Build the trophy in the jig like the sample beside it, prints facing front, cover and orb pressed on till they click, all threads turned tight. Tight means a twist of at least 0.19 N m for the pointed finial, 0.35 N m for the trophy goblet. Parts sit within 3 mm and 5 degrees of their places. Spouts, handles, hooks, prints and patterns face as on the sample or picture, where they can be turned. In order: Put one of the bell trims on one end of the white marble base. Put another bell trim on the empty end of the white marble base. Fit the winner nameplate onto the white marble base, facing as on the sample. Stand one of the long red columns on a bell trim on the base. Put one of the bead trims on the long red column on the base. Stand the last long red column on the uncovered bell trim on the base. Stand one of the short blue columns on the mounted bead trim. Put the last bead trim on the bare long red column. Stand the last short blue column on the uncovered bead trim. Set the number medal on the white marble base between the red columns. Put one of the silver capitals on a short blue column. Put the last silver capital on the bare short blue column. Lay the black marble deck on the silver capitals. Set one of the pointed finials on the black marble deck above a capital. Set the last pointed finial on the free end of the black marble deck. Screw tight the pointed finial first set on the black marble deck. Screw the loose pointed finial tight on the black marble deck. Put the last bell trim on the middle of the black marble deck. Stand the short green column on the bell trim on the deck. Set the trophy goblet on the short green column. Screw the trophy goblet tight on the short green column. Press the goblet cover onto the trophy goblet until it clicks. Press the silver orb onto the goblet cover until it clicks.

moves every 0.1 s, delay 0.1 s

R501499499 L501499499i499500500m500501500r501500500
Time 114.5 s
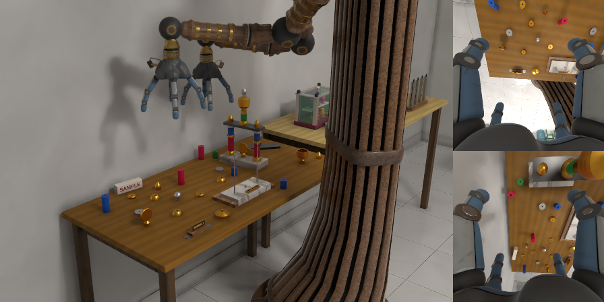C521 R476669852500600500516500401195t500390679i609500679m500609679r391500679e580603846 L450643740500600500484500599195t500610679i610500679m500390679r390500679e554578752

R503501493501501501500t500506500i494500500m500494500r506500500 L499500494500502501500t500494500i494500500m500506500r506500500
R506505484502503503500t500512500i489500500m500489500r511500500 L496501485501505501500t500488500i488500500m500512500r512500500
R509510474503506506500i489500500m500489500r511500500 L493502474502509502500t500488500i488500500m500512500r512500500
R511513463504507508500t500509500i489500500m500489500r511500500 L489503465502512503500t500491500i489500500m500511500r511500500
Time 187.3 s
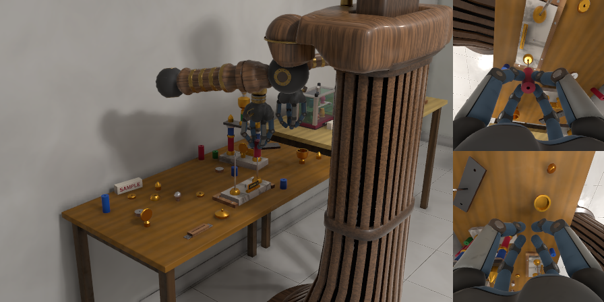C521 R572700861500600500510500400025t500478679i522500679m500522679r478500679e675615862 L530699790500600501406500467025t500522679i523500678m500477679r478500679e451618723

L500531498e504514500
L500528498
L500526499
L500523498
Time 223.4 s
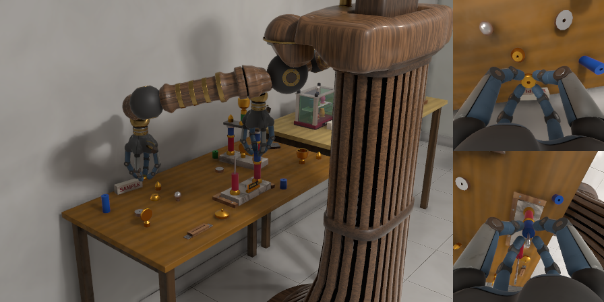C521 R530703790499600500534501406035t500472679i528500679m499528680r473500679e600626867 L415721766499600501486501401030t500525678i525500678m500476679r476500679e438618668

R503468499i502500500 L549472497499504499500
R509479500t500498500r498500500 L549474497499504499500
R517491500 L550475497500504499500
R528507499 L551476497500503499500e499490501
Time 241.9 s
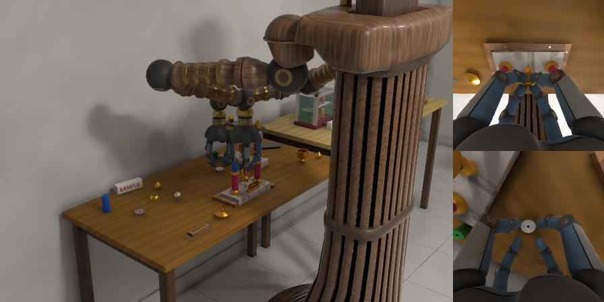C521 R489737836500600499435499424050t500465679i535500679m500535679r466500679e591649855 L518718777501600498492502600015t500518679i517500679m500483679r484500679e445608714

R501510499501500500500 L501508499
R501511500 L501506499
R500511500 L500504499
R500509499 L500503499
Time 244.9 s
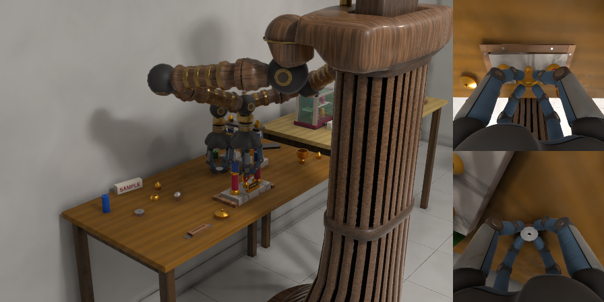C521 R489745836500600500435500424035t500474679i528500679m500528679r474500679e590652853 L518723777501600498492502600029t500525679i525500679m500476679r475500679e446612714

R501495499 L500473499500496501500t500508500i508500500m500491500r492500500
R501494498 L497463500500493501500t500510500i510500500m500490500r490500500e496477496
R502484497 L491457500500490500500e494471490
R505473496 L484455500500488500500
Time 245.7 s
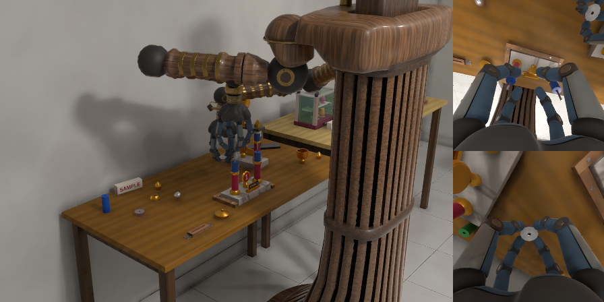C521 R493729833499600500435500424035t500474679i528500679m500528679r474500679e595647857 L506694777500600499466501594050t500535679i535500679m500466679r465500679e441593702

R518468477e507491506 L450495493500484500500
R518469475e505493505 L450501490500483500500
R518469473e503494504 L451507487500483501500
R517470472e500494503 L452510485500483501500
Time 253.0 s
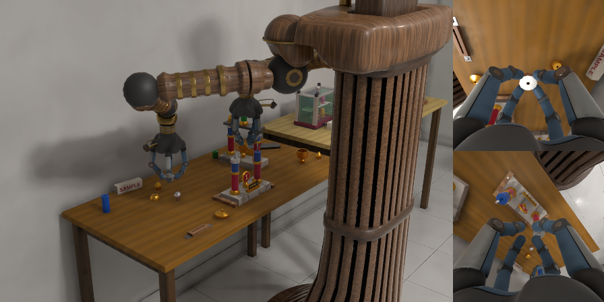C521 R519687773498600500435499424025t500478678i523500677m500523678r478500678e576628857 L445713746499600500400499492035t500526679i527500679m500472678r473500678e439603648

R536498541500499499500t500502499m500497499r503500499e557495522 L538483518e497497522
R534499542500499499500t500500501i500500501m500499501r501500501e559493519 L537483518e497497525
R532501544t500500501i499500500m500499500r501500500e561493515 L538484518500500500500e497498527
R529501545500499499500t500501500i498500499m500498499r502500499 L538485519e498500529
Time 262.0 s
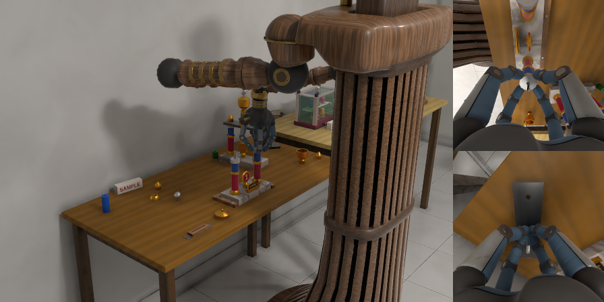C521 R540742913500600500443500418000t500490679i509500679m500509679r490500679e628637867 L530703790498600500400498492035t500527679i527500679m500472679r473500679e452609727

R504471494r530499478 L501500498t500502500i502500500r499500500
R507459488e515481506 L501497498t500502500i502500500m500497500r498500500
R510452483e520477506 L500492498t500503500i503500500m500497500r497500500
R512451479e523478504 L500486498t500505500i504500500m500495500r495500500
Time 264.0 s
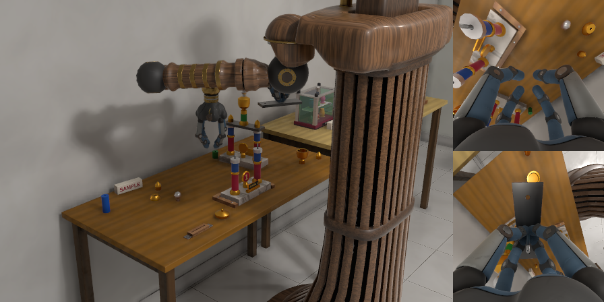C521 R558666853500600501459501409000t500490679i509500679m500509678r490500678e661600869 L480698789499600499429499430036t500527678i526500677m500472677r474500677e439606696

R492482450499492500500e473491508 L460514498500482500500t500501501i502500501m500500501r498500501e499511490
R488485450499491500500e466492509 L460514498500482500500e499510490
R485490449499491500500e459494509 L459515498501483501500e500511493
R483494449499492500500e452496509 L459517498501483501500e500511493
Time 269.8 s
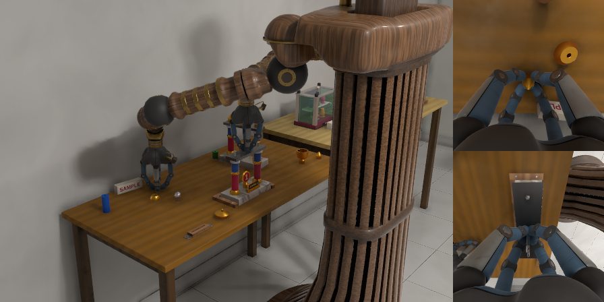C521 R518696776500600501508501400000t500490679i509499678m500509678r490499679e576615860 L424744787500600500508500400022t500521680i521500680m500479680r479500680e445633693

Lm500506497
Lr505500498
hold
hold
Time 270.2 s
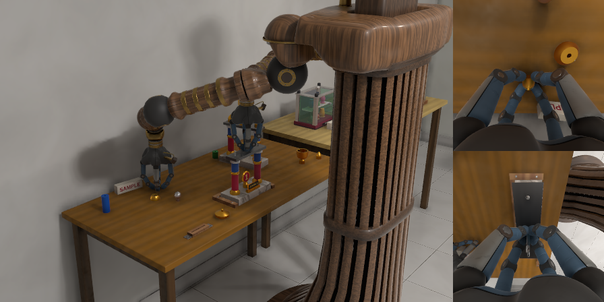C521 R518696776500600501508501400000t500490679i509499678m500509678r490499679e576615860 L424745787500600500508500400022t500521679i521500679m500480679r479500679e445633693

R502500500t500512493i483498490m500485491r515499491 L501494499
R501501500t500501500i499500500m500499500r501500500 L501489500
R501500499t500499500i501500500m500501500r499500500 L503481501500499500500
R501500499t500498500i502500500m500501500r499500500 L507473504500498500500
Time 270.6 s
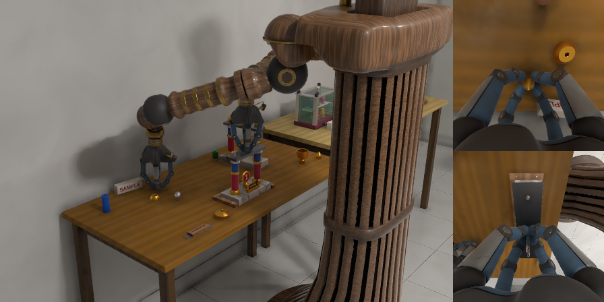C521 R518696776500600501508501400001t500489679i510500679m500509679r490499679e576615860 L424742787500600500508500400022t500521679i521500679m500479679r479500679e444632692

R502500500t500498499i502500499m500502499r498500499 L514468507500498500500
R502498500t500498499i502500499m500502499r497500499 L521467510500498500500e497485506
R501492500t500494499i507500499m500507499r494500499 L526468511500498500500e497483509
R501485500t500495500i506500500m500506500 L530471512500498499500e498485511
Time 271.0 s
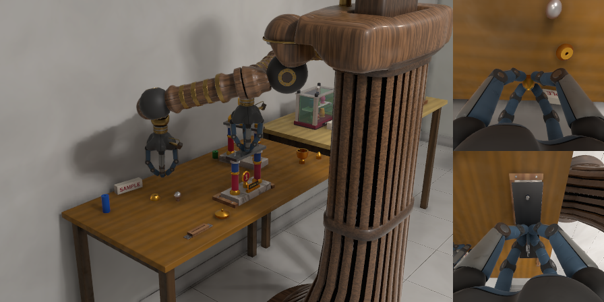C521 R519696776500600501508501400006t500486679i513500678m500512678r487499678e576615861 L431728791499600501511501401022t500521679i521500679m500479679r479500679e442626691

R501474499t500497501i504500501r496500501e498483502 L532473512500498499500e500490512
R501466500t500498501i504500501m500504501r496500501 L533475512500498500500e501492512
R502467500t500493500i508500501m500509501r492500501 L534477510499497500500e502493513
R503473501t500489499i511500500m500512500r489501500 L536478509e502494513
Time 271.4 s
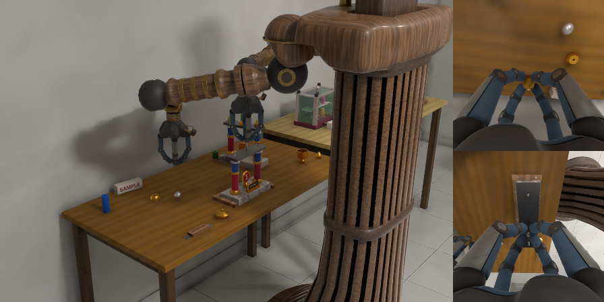C521 R518684776500600501508501400017t500481679i518500679m500518679r481499679e575608861 L445717797499600501514501401022t500521679i521500679m500479679r479500679e441620694

R508481508t500491500m500510500 L537479508500498499500e502494513
R516489516t500495500 L538480507500497499500e502494512
R526496526 L538480506500497500500e503494514
R533502533r499500500 L539481505500498500500e503495513
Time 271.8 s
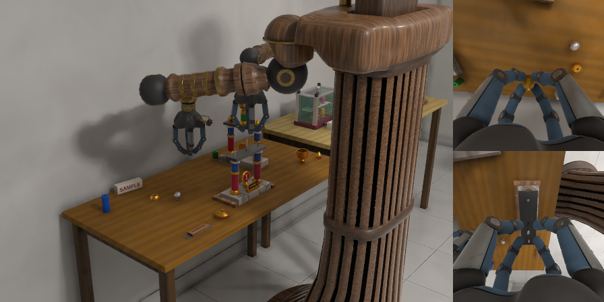C521 R523677781500600501508501400038t500471679i528500679m500529679r472500679e580603864 L461708800500600500519501402022t500521679i521500679m500480679r479500679e441616699

R536506537 L540482503500498499500e503494513
R536509537 L539483501500497499500
R535511536 L539483500500497500500
R535512536 L540484499500497500500
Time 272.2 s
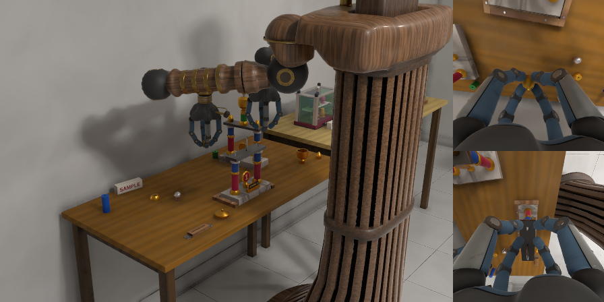C521 R536680796500600501508501400038t500471679i529500679m500529679r471500679e605604872 L476701802500600501522501402022t500521679i521500679m500480679r479500679e442613704

R535513536e562500503 L539485497500497499500
R535514535e560498499 L540486495500498499500
R534514535 L539486493500498500500
R534514535 L539486492500498500500e506495516
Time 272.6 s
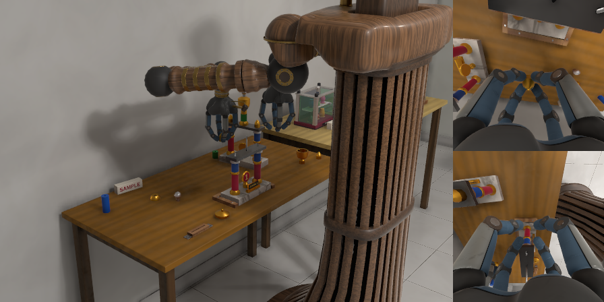C521 R553687814500600501508501400038t500471679i529500679m500529679r471500679e634605874 L495694801499600501527501404022t500521679i521500679m500480679r479500679e444612709

R533515535 L540487491500498499500e506497515
R534515535 L539488489500497499500e506499514
R533516535500500500500 L538490487e507500515
R533517534 L536491486500498499500e507500514
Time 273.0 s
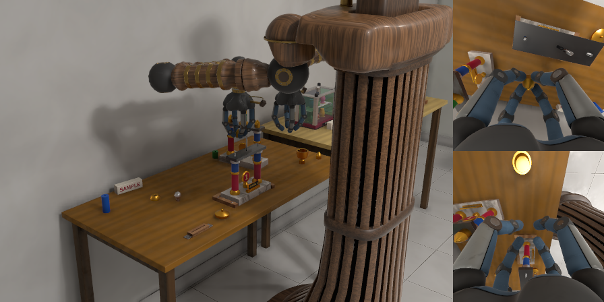C521 R568694831500600500508500400038t500471679i529500679m500529679r471500679e660604869 L513689798499600502531502405022t500521679i521500679m500480679r479500679e446610716

R533518534 L533494486e508502514
R533518534 L528496487499499500500e507503513
R532519533 L522500488499499500500e506503511
R532520533 L517502490500499499500
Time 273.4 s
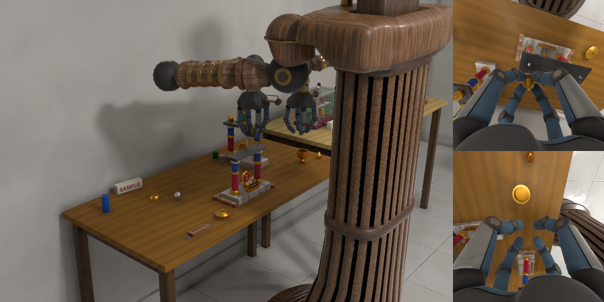C521 R583702846500600500508500400038t500471679i529500679m500529679r471500679e680604861 L527686792499600501532501405022t500521679i521500679m500480679r479500679e449610722

R532521533 L510504494
R531522533 L504504496
R531524531 L501503497
R530526530
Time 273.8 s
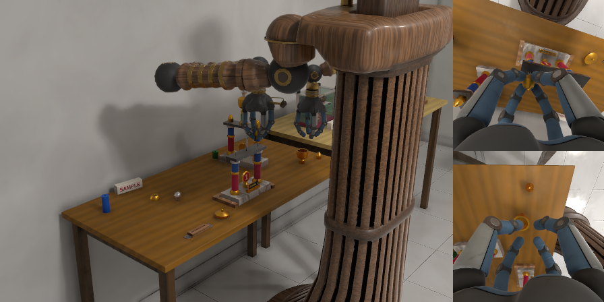C521 R596713862500600500508500400038t500471679i529500679m500529679r471500679e692605853 L530688790500600501533501406022t500521679i521500679m500480679r479500679e450612723

R526529527
R523530523
R517527517e500511498
R510524509
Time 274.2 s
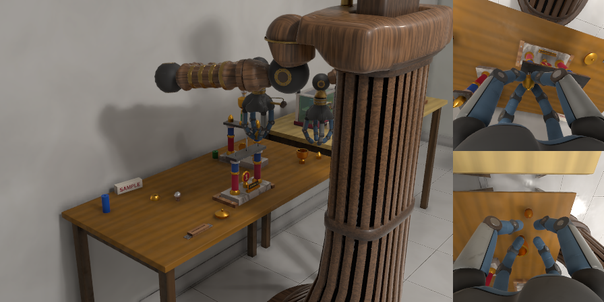C521 R607726874500600500508500400038t500471679i529500679m500529679r471500679e698609848 L530688790500600501533501406022t500521679i521500679m500480679r479500679e450612723

R504517504
R502510501
R501504499
hold
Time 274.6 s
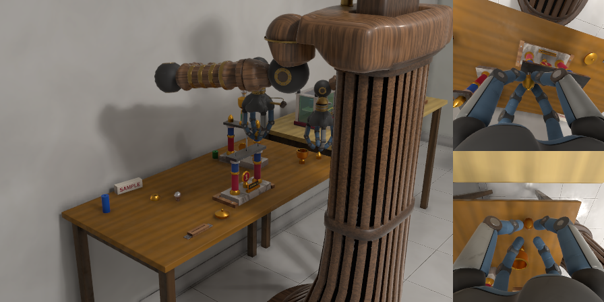C521 R609733876500600500508500400038t500471679i529500679m500529679r471500679e697613848 L530688790500600501533501406022t500521679i521500679m500480679r479500679e450612723

hold
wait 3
R499498498 L499500498
hold
hold
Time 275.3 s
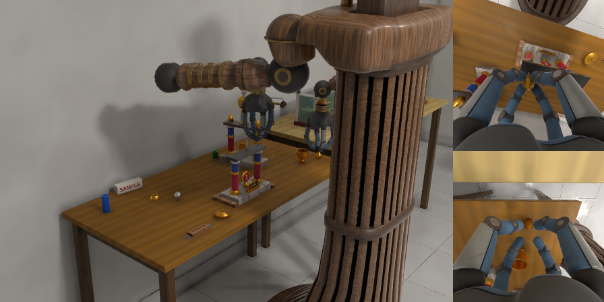C521 R609733876500600500508500400038t500471679i529500679m500529679r471500679e697613848 L530689790500600501533501406022t500521679i521500679m500480679r479500679e450612723

hold
R500503499 L501502498t500497499i495499498r505501498
R500507499 L501505498499500500500
R500511499 L500507498
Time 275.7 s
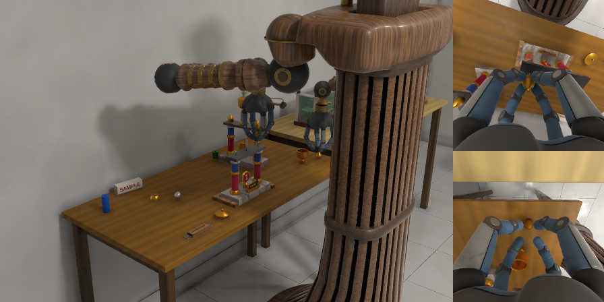C521 R609734876500600500508500400038t500471679i529500679m500529679r471500679e697614848 L530689790500600501533501406022t500521679i521500679m500480679r479501679e450612723

R500515499 L500508499
R499517498500500500500 L500508499
R499516498 L500506499
R500512499 L500504498
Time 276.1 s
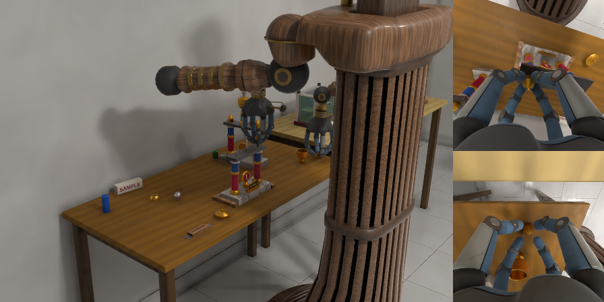C521 R609741876500600500508500400038t500471679i529500679m500529679r471500679e696618848 L530693790500600500533500406022t500521679i521500679m500480679r479501679e451615723

R500508499 L500503498
R500504499
hold
L501500499
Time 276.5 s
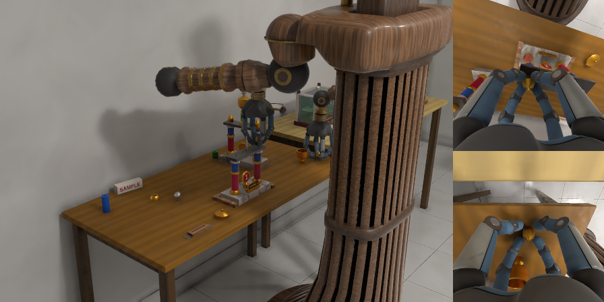C521 R609745876500600500508500400038t500471679i529500679m500529679r471500679e695621848 L530694790500600500533500406022t500521679i521500679m500480679r479501679e451616723

hold
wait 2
Rt500505500i495500500m500495500r504500500 L500500498
L500501498
Rt500505500i495500500r505500500 L500501499i495500498m500506497r504500498
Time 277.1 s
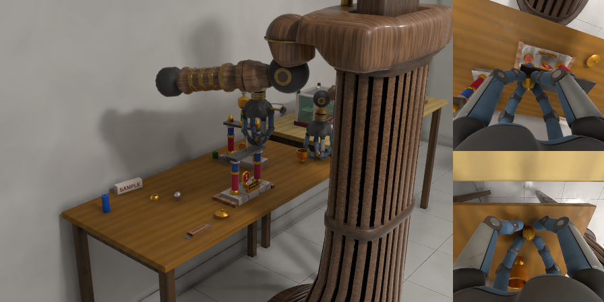C521 R609745876500600500508500400038t500471679i529500679m500529679r471500679e695621848 L530695790500600500533500406022t500521679i521500679m500480679r479501679e451616723

Rt500505500i494500500m500495500r505500500 L500501499
Rt500505500i494500500m500495500r505500500
Rt500505500i494500500m500495500r505500500 L500500498
Rt500501499i498500499m500499499r501500499
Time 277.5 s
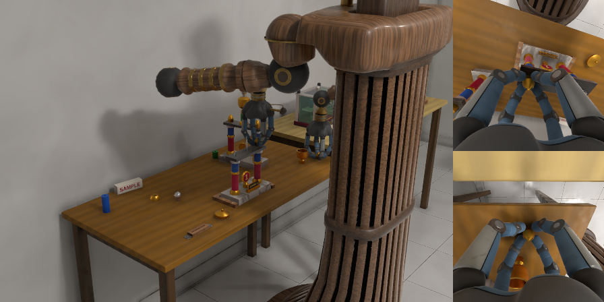C521 R609745876500600500508500400026t500478679i523500679m500524679r477500679e695621848 L530695790500600500533500406022t500521679i521500679m500480679r479501679e451616723

Rt500503498i494500496m500494497r505500497
Li497500498m500505497r503500498
Ri494500497 Lt500499499i499500499m500502499r501500499
Rm500495498 Lt500501500i501500500m500499500r499500500
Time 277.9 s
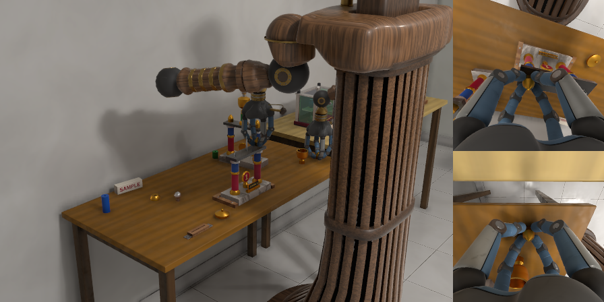C521 R609745876500600500508500400024t500479679i521500679m500522679r478500679e695621848 L530695790500600500533500406022t500521679i521500679m500479679r479500679e451616723

Lt500502500i501500500m500499500r499500500
Lt500502500i502500500m500498500r498500500
Lt500503500i503500500m500498500r497500500
Lt500505500i506500500m500494500r495500500
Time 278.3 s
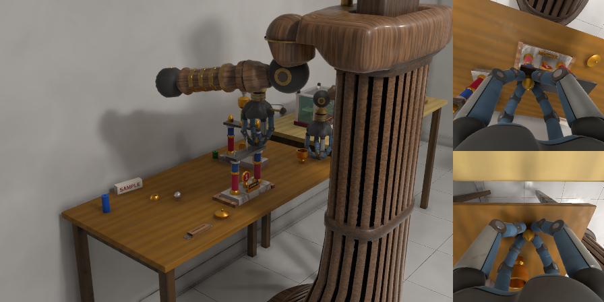C521 R609745876500600500508500400024t500479679i521500679m500522679r478500679e695621848 L530695790500600500533500406025t500523679i523500679m500478680r478500679e451616723

Lt500504500i504500500m500495500
hold
Lm500499500
hold
L500499499498500502500
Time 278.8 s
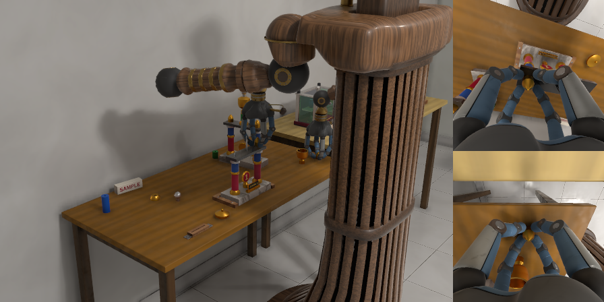C521 R609745876500600500508500400024t500479679i521500679m500522679r478500679e695621848 L530695790500600500533500406035t500527679i527500679m500472679r473500679e451616723

L501499500496500504500
L501499500495500504500
L502499500496497504500e508491516
L500499499498483504500
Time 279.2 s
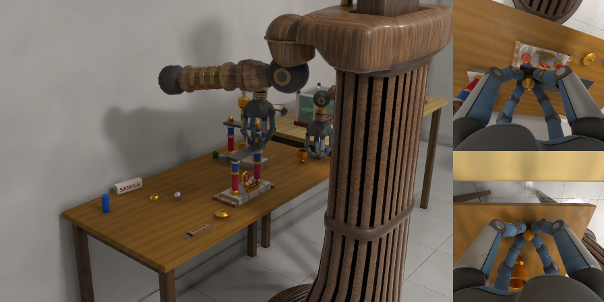C521 R609745876500600500508500400024t500479679i521500679m500522679r478500679e695621848 L531695790496600495533496406035t500527679i527500679m500472679r473500679e453615728

L500499498501468503500
L500499498503459503500
L500499498503455503500e502511499
L500500499503454503500
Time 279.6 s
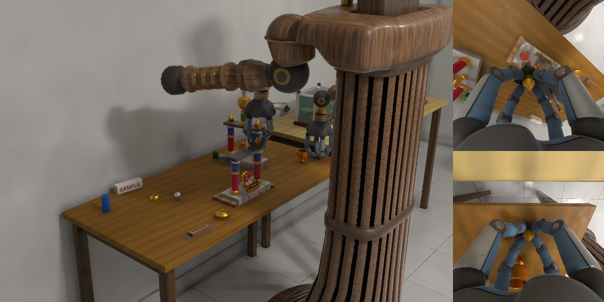C521 R609745876500600500508500400024t500479679i521500679m500522679r478500679e695621848 L530695790494600493569499428035t500527679i527500679m500472679r473500679e455617729

Ri495501498r504499499 L500500499503453504500t500499500i499500500m500502500r501500500e502512499
L501500498503455504500t500495500i494500500m500506500r505500500
L500499498503459503500e503511499
L500499499502471502500t500494500i494500500m500507500r505500500
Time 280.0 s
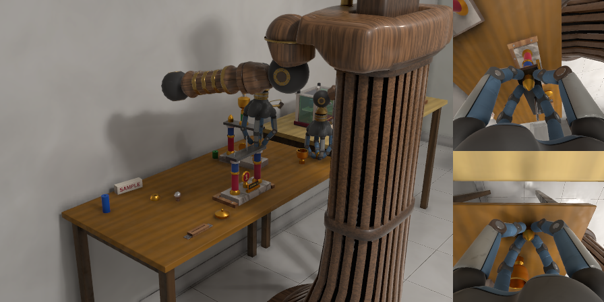C521 R609745876500600500508500400024t500479679i521500679m500522679r478500679e695621848 L531695790494600492599505490032t500526679i526500679m500474680r474500679e455622728

L500499499501488501500t500494500i494500499m500507499r506500500
Lt500500499i499500499m500502499r506500500
Lt500497498i494500497m500506497r504500498
Lt500494496i490500495m500510494r508500495
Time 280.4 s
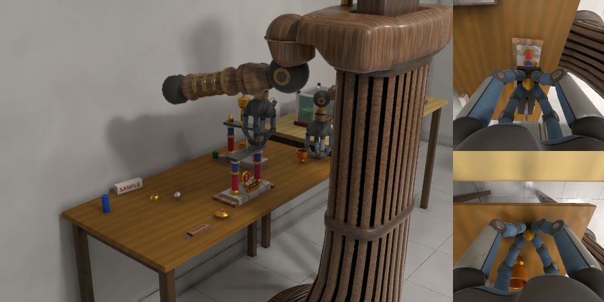C521 R609745876500600500508500400024t500479679i521500679m500522679r478500679e695621848 L531695790494600492598507516024t500522680i522500680m500478681r478500680e456624728

L500500499500510499500m500510495r507500495
L500499499499527498500e499490503
L500499499498540497500m501509496
L500499499497545497500t500493497i490500495m501510495r509499495
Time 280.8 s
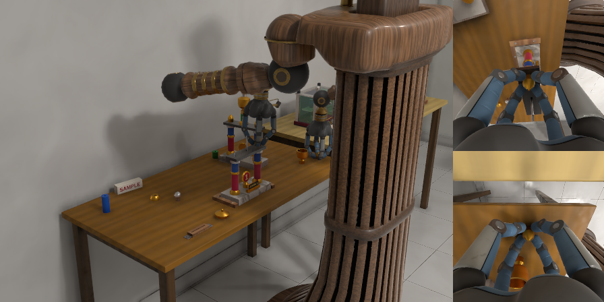C521 R609745876500600500508500400024t500479679i521500679m500522679r478500679e695621848 L530695790494600493599505488023t500522679i521500679m499479679r478501679e455622728

L500499498497546497500t500492496i489500494m502511494r511499494e500486505
L500499498497547497500
L500499498497547496500m501511495
Ri495499498m501495498r504500498 L500499498497547496500r510499495e500488503
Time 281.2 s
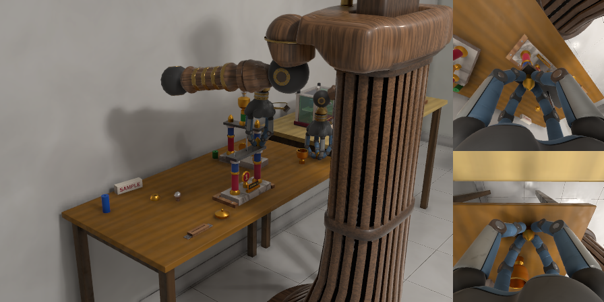C521 R609745876500600500508500400024t500479679i521500679m500522679r478500679e695621848 L530695790493600493568499426022t500522679i521500679m500480679r479501679e455617729

L500499498497547497500
L501499498497547497500
L500499498496546497500e500488504
L500499498496546497500
